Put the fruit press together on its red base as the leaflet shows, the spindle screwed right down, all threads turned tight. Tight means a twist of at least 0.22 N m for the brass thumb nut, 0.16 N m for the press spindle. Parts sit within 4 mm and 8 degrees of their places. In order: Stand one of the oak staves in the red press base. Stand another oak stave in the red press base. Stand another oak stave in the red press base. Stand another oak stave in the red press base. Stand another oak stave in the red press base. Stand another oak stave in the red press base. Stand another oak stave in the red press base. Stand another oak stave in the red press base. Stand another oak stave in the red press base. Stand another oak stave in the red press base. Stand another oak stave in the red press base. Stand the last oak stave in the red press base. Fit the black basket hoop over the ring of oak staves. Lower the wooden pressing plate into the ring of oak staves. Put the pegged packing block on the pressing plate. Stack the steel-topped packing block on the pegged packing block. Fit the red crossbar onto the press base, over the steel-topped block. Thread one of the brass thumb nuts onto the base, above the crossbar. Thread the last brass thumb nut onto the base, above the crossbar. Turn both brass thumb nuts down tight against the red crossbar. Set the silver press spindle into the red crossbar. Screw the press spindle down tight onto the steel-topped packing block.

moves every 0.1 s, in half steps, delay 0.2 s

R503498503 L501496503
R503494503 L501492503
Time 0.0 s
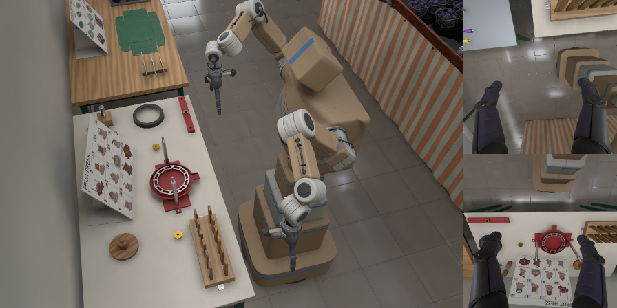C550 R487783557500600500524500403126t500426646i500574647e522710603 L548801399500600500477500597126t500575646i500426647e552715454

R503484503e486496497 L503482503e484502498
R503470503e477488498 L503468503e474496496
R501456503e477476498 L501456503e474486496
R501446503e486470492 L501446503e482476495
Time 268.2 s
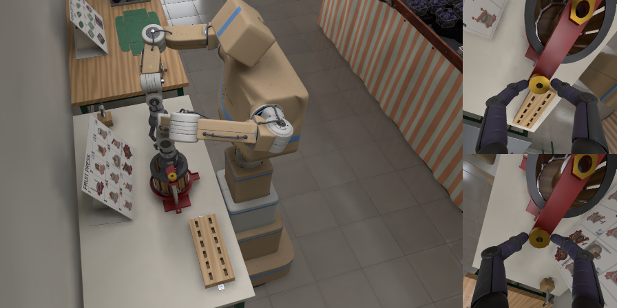C550 R427828545501600501434501424039t500472646i500527647e427735592 L444828490501600500560500580038t500527646i500473647e469720457

R503496499498386499500 L503496499500386500500t500501500
R504498500498386499500 L504498501500388500500
R502498501498386499500 L504500500499386502500
R502496501498388499500e504478489 L503498499499386502500
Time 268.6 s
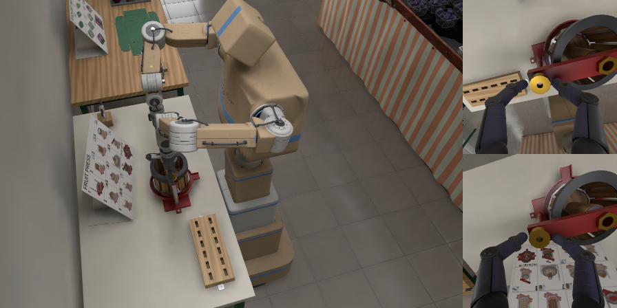C550 R427828545501600500511500401041t500471646i500528647e427730591 L444827490501600500482500598041t500529646i500472647e468725453

R503496499500384500500 L503498499500384500500
R504498500499384502500 L503498499500384500500
R504496500498386499500 L503496499500386500500
R502498501498384499500e505480487 L504498501500384500500e500510500
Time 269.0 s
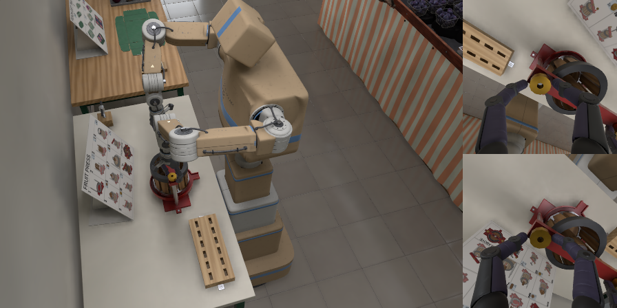C550 R427828545501600501580499440041t500471646i500528647e428726588 L444828490500600500416500554041t500529646i500472647e468731450

R502498501498384499500e504484491 L504498501500384500500
R502496501498384499500e502494494 L502496501500384500500e499498504
R504496501500386500500e500506496 L503498499500386500500
R502498501500386500500e499508497 L503498499500386500500e499498502
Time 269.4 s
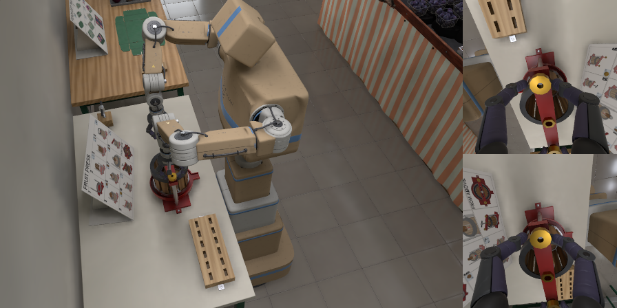C550 R427828545501600500598498518041t500471646i500528647e429722586 L444828490500600501403500475041t500529646i500471647e468734449

R503498499498386499500 L503498499500386500500e499498502
R503498499498384499500e501498496 L504496501500384500500e499498504
R504496500498382499500 L504496501500384500500e499504502
R504498501498384499500e499502502 L504498500500386500500e497502503
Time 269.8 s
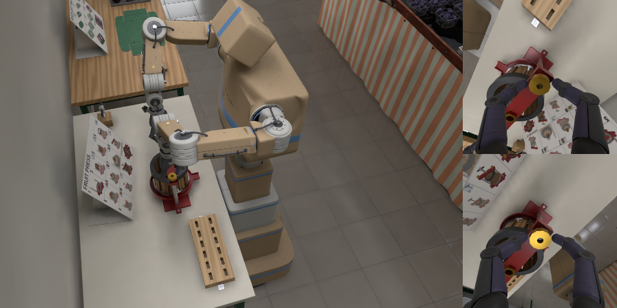C550 R427828545502600501554499584041t500471646i500528647e429722586 L443828490500600500453500412041t500529646i500471647e468734449

R502498501498386499500e499504504 L503498499500386500500e497504501
R502496501498388499500e498506506 L502496501500386500500e497502501
R503496499498388499500 L503498499500386500500e499500502
R504498500498388499500e498504499 L503498499500386500500e501498498
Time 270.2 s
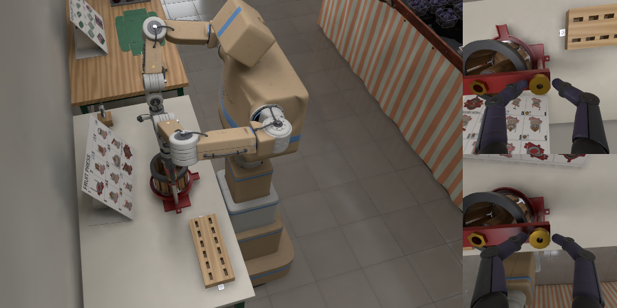C550 R427828545502600501473500596041t500471646i500528647e429722586 L444828490500600500533500406041t500529646i500471647e468734449

R503498499497384501500t500505500i500495500 L503498499500384500500t500495500i500506500e499502502
R502498501497382501500 L502498501500384500500
R502496501500398500500t500502500i500498500 L504496501500400500500t500499500i500502499
R502496501500476500500t500507498i500490497 L504496500500476500500t500494498i500510497
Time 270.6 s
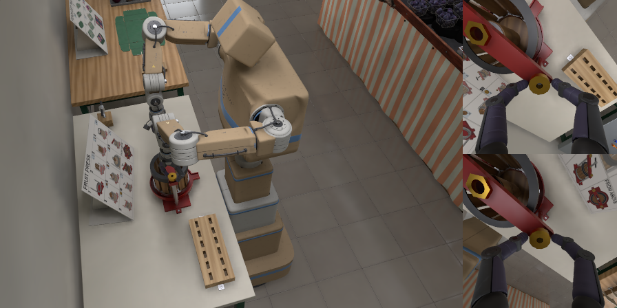C550 R427828545501600500417501556039t500472646i500528647e429721586 L444828490500600500587500451039t500528646i500472647e468734449

R503498499500560500500t500514496i500481494 L503498497499562502500t500490497i500515495e499484504
R502498501502602501500t500516494i500478492 L503498499499604502500t500486496i500521493
R502498501502614501500t500514495i500480493 L504498501500616500500t500486495i500523491
R504498501502614501500i500482494 L504498501501614498500t500487496i500522492e498476510
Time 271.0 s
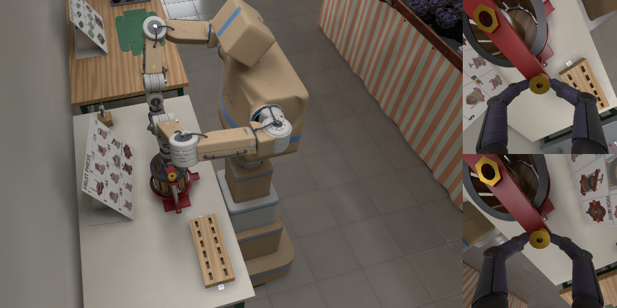C550 R427828545501600500407501536030t500476646i500523646e429721585 L443828490500600500595500469031t500524645i500476646e468735449

R502496501502614501500t500512497i500484495 L504498501500616500500t500488496i500520493
R502496501501614503500t500511497 L504496501500616500500t500489497i500518494
R503498499501612503500i500485496 L504496500500614500500t500490497i500517495
R503498499502614501500t500510497i500486496 L504498500500616500500i500516495e501474515
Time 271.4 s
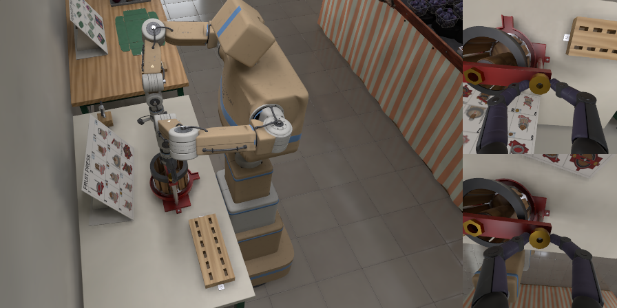C550 R427828545502600501472500596030t500476646i500523646e428725588 L443828490499600500532500405030t500523645i500477646e468730450

R503498499502612501500t500508497i500488496 L504498500500614500500t500491497
R504498501502612501500t500507498i500489497 L504498500500614500500i500515496
R504498500502612501500t500506498i500490497e499518504 L504498500500614500500i500514496
R503498499502614501500t500507498i500489497 L504496500500614500500e500492511
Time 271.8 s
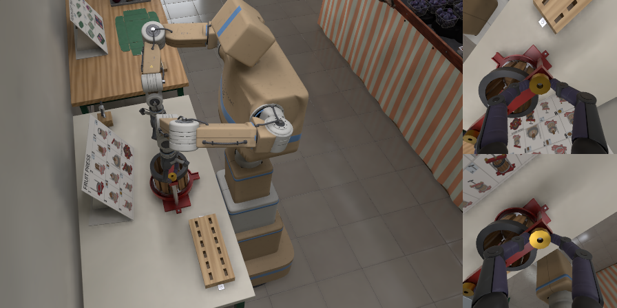C550 R427828545501600501551499586030t500477646i500523646e427730590 L443828490500600500452500412030t500524646i500477646e468725453

R503498499502612501500 L503496499500612500500i500513496e499502502
R503498499502614501500i500488496e497506501 L503498499500614500500t500491497i500512496
R503498499501612503500 L503498499500614500500t500491498e499502502
R503496499501614503500e500502500 L503498499500616500500e499506497
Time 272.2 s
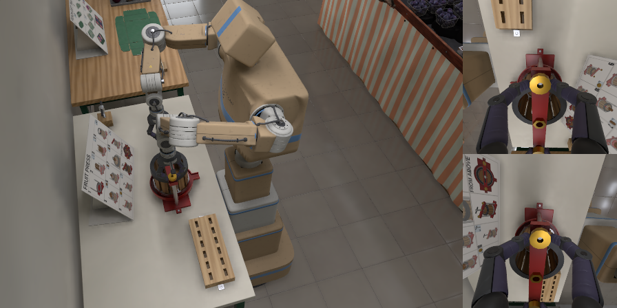C550 R427828545502600501597498522030t500476646i500524646e427734592 L444828490500600500403500475030t500524646i500477646e468722455

R503498499502614501500t500511497i500483495e501498498 L503498499500616500500t500487496i500518494e499506497
R503498499500612500500t500523491i500467485 L503498499500614500500t500475490i500534484e500502500
R503498499502614501500t500534482i500452470e501498498 L503498499500616500500t500464481i500549469e499500502
R503498499502616501500t500536480i500450466 L503498499500616500500t500463480i500550467e499500502
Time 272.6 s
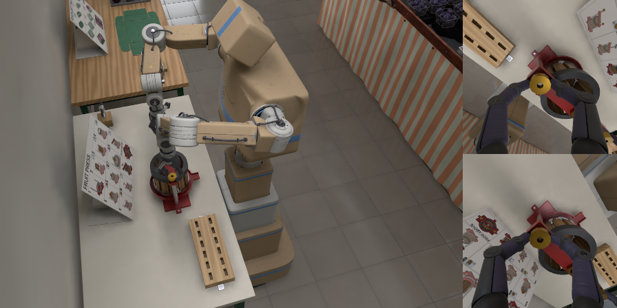C550 R427828545501600501583499445030t500477646i500523646e427734592 L444828490500600500416500554030t500524646i500477646e468722455

R503496499502604501500t500536480i500449466 L504498500500606500500t500463479i500550466e499506497
R503496499500570500500 L504496500500572500500
Lt500464480
R503496499500506500500
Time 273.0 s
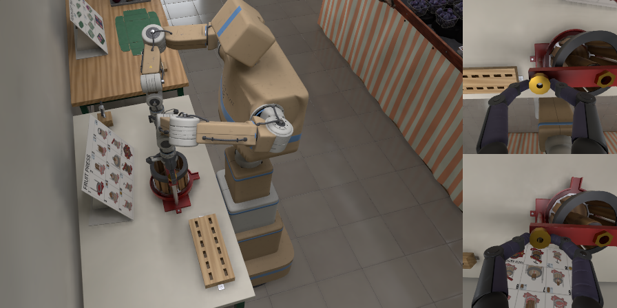C550 R427828545501600501522500402028t500478645i500522646e427735592 L444828490500600500478500598028t500522645i500478646e468723455

hold
hold
R503496499500458500500e501486492 L503496499502458501500
R503496499499412502500 L503496499502414501500
R503496499499392502500 L503496499500394500500
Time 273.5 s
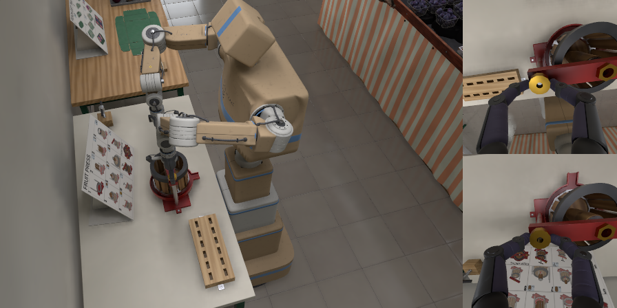C550 R427828545502600500520500402028t500478645i500522646e427735592 L444828490500600500480501598028t500522645i500478646e468723455

R503496499500390500500 L503496499500392500500
R503496499498386499500 L503496499500390500500
R504496501498388499500e504478491 L503496499500392500500
R504496501500386500500 L503496497500388500500
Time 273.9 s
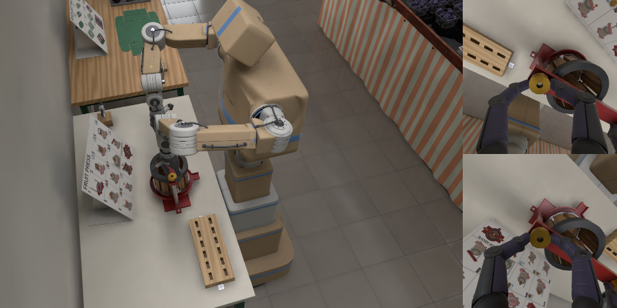C550 R427828545501600500576499435027t500478645i500522646e427732591 L444828490500600500424500565028t500522645i500478646e468727452

R504496501500402500500 L505496498500404500500
R502496501500476500500 L505498498498478499500
R502496501502560501500 L504496500498558499500
R504496501502602501500 L504496500499600502500e499472515
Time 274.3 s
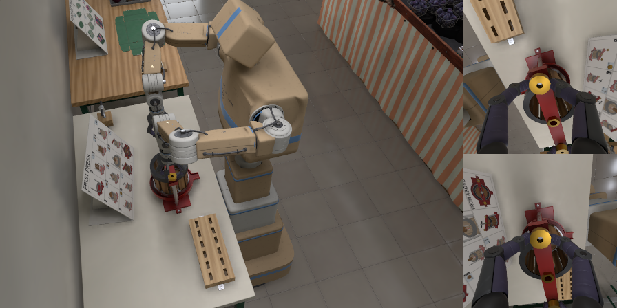C550 R427828545501600500599499510027t500478645i500522646e428727589 L443828490500600501400500493028t500522645i500478646e468733449

R504496501502610501500 L505498498499612502500
R504498501502610501500 L505496498500614500500
R504496501502610501500e497520507 L503496497500612500500
R504496500502608501500 L503496499500612500500
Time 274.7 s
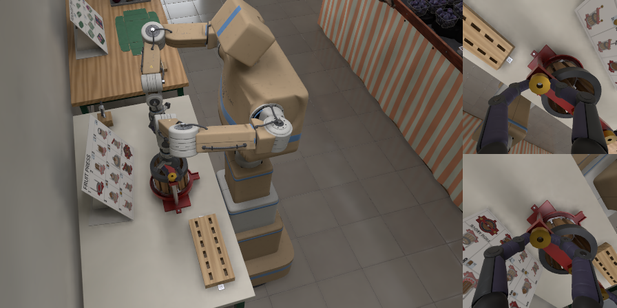C550 R427828545501600501582499443027t500478645i500522646e427731591 L444828490500600500418500558028t500522645i500478646e468728451

R503496499502602501500 L503496499500604500500
R503496499500566500500 L503496499500566500500
R503496499499526502500 L503496499502526501500
hold
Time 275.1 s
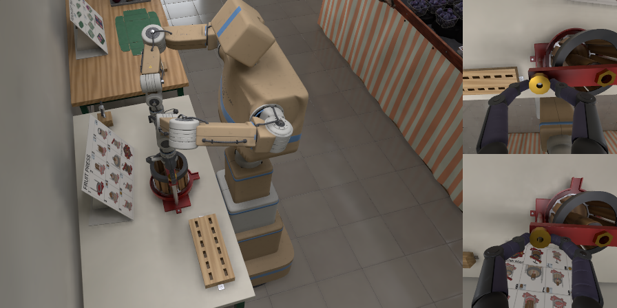C550 R427828545501600501530500404027t500478645i500522646e427735592 L444828490500600500473501596028t500522645i500478646e468724454

R503496499500502500500
hold
R503496499500496500500 L503496499500494500500
R503496499500456500500e501486492 L503496499500458500500
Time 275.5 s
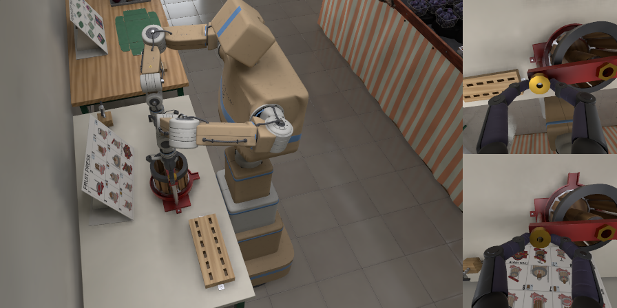C550 R427828545501600500519500402027t500478645i500522646e427735593 L444828490500600500483500599028t500522645i500478646e468723454

R503496499500414500500 L503496499500416500500
R503496499500392500500 L503496499500394500500
R504496500500384500500 L503496499500386500500
R504496500498386499500e502478488 L503496499499388502500e500520489
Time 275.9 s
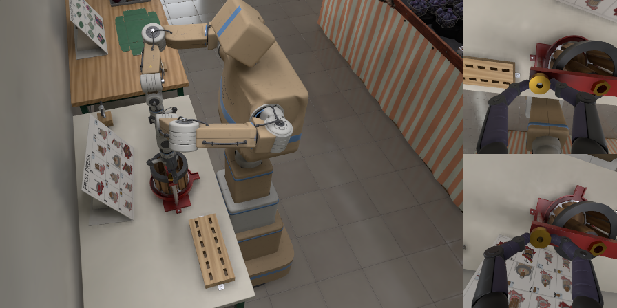C550 R427828545501600500556499417027t500478645i500522646e427733592 L444828490501600500447500584028t500522645i500478646e468725453

R504496501498384499500 L503496499499386502500
R504496501498384499500 L505496498500388500500
R504496501500396500500 L505496498500400500500
R504496501500472500500 L505498498500474500500
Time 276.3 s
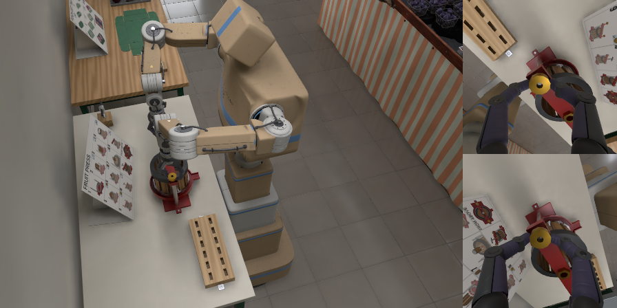C550 R427828545502600500597499474027t500478645i500522646e427729590 L443828490500600500405500530028t500522645i500478646e468730451

R504496501502556501500e499506504 L504498500500556500500
R502496501502602501500 L504496500500602500500
R502496501502610501500 L504496500500612500500e499468513
R504496501502610501500 L504496500500612500500
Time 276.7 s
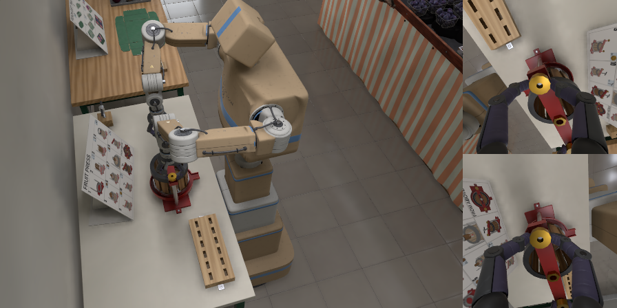C550 R427828545502600501599499487027t500478645i500522646e427728590 L443828490500600500402500518028t500522645i500478646e468732450

R504496501502610501500 L504496500500612500500
R504496501502612501500 L503496499499612502500
R504496500502602501500 L503496499501602503500
R504496500501566503500t500535481i500449465 L503496499500566500500
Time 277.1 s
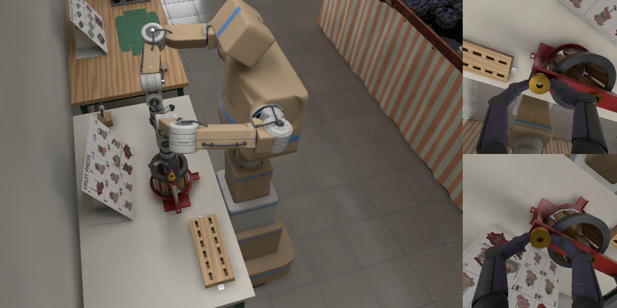C550 R427828545502600501560500420027t500478645i500522646e427732591 L444828490501600500445500584028t500522645i500478646e468726453

R503496499500528500500e501500498 L503496499500528500500
hold
R503496499500500500500
R503496499499504502500 L503496499500502500500
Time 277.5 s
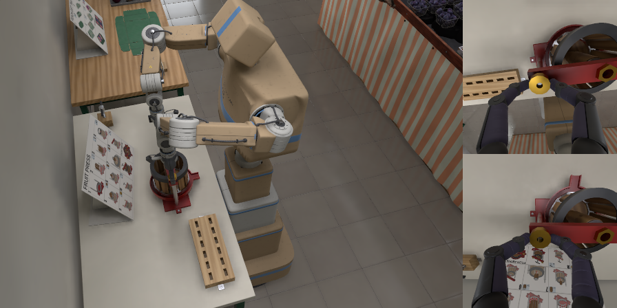C550 R427828545502600500524500403027t500478645i500522646e427735592 L444828490500600500482500598028t500522645i500478646e468723455

R504496500499524502500e500492494 L503496499500524500500e500502500
R504496500502544501500 L503496499500544500500e501490509
R503496499502536501500e501494492 L503496499502536501500
hold
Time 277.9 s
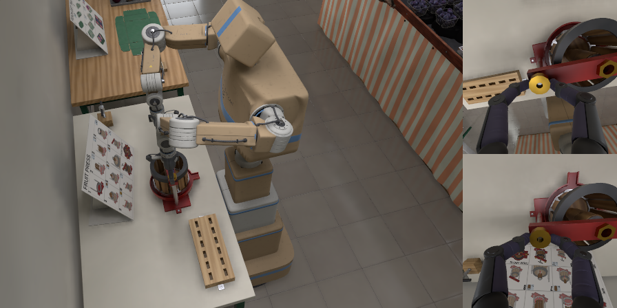C550 R427828545501600500514500401027t500478645i500522646e427734592 L444828490500600500492500600028t500522645i500478646e468723455

R503496499500502500500
L503496499500500500500
R503496499500506500500 L503496499500506500500
R503496499500532500500 L503496499500534500500e499508497
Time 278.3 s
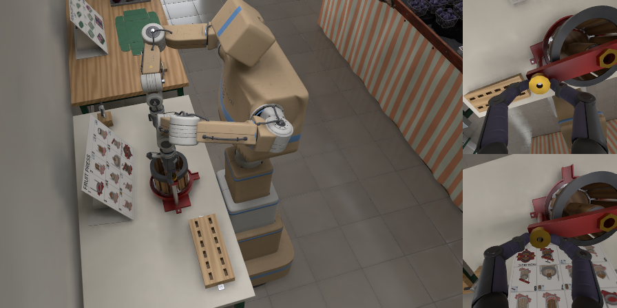C550 R427828545501600500502500400027t500478645i500522646e427733592 L444828490500600500504500600028t500522645i500478646e468722456

R503496499502556501500 L503496499500558500500
R503496499502546501500 L503496499500546500500
R503496499500520500500
hold
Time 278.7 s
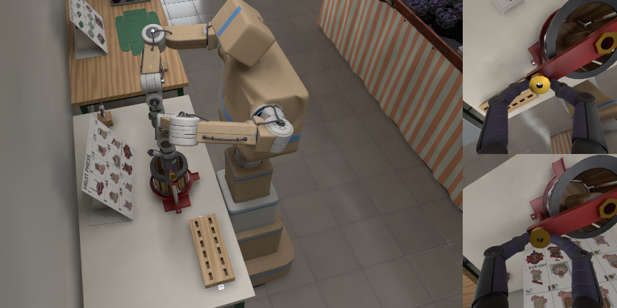C550 R427828545501600501477501403027t500478645i500522646e427734592 L444828490500600500529500596028t500522645i500478646e468722456

hold
R503496499502520501500e501486492 L503496499502520501500e500500500
R503496499502536501500 L503496499502536501500e499512491
R503496499500528500500 L503496499500528500500
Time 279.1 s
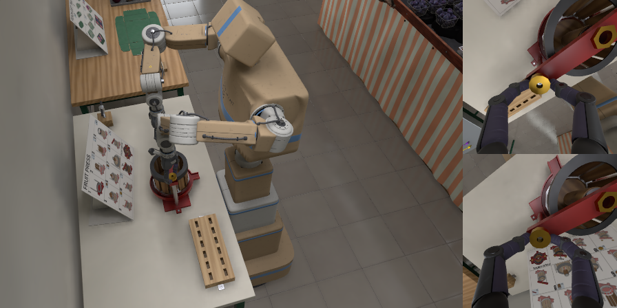C550 R427828545501600500473501404027t500478645i500522646e427735592 L444828490500600499533500595028t500522645i500478646e468722456

R503496499500512500500 L503496499500512500500
hold
hold
R503496499500516500500 L503496499500514500500
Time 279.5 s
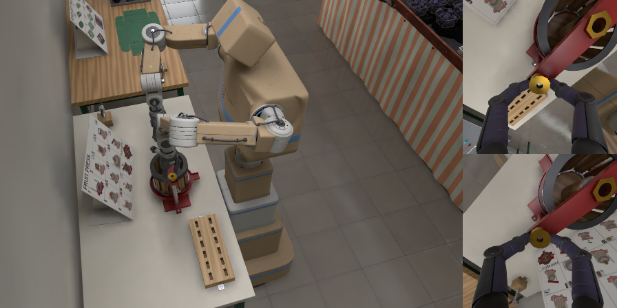C550 R427828545501600500457501410027t500478645i500522646e427734592 L444828490500600500548500588028t500522645i500478646e468723455

R503496499500528500500e501498498 L503496499500526500500
R503496499502522501500 L503496499500522500500
hold
hold
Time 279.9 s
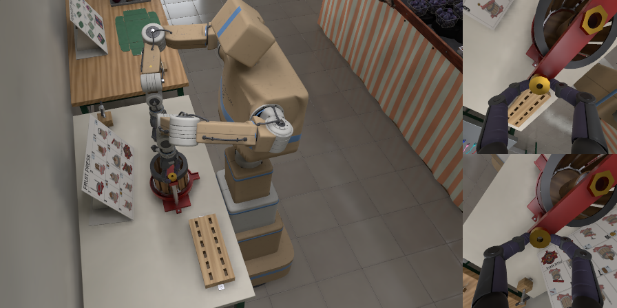C550 R427828545501600500449501414028t500478645i500522646e427734592 L443828490500600499557500582028t500522645i500478646e468722456

Rt500528488i500459477 Lt500472487i500541477
Rt500510497i500484495 Lt500490497i500516495
Rt500499500i500501500 Lt500501500i500499500
Rt500497499i500503500 Lt500503500i500497500
Rt500496500i500504500 L504498500t500504500i500496500
Rt500494500i500507500 Lt500507500i500493500
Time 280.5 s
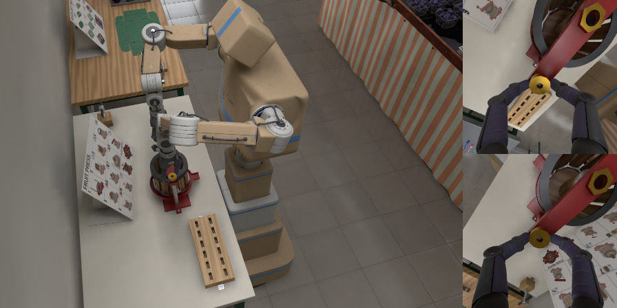C550 R427828545501600501447501415031t500476646i500523646e427733591 L443828490500600500558500582030t500524645i500477646e468722456

Rt500494500
Rt500497500i500504500 Li500496500
R504494500 L503494499
R504484500t500500501 L503478499
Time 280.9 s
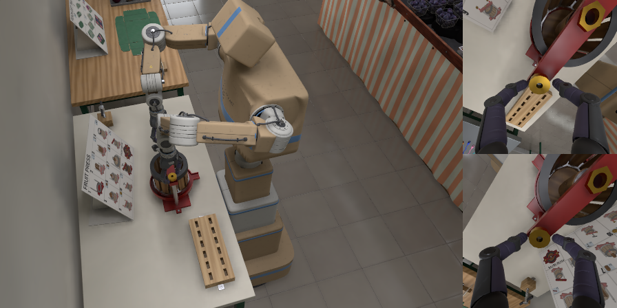C550 R427828545501600501446501416043t500470645i500530646e427733591 L444828490500600500559500581044t500531645i500470646e468722456

R503468499 L503462497500498500500
R503454499e500466504 L505458487500488500500
R504448501e504452500 L509464476500474500500
R502454501e505454504 L510476468500466500500
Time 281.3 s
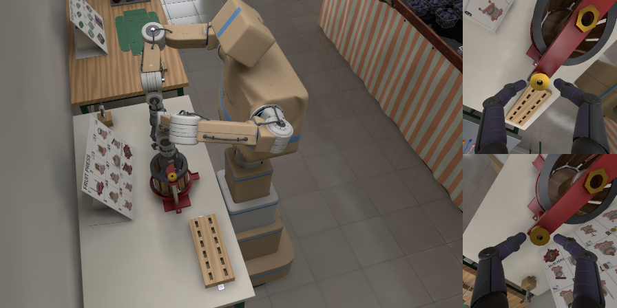C550 R427825545501600501446501416046t500468646i500531646e427731592 L444824490500600500558500581046t500532645i500469646e469719455

R503464499500500500500 L510486463500462500500
R503480499 L510488463500462500500
L510488463500462500500
L510490463500460500500
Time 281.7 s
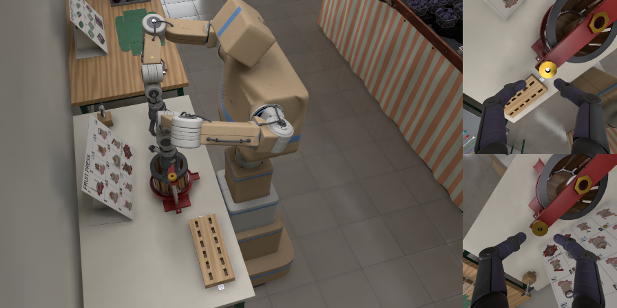C550 R427816545501600501446501416046t500468646i500531646e428723593 L445819484500600500539500592046t500532645i500469646e471716448

L512490464500460500500
L512490464500462500500
L512490464498462499500
L509490465498462499500
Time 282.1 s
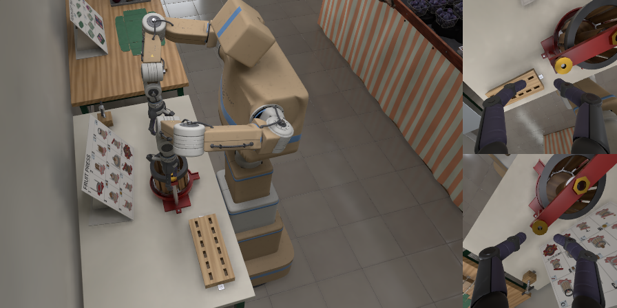C550 R427815545501600501446501416046t500468646i500531646e428723593 L446818477500600500515500599046t500532645i500469646e474716440

L510490463500460500500
L510490463500462500500
L512490464500462500500
L512490464500462500500
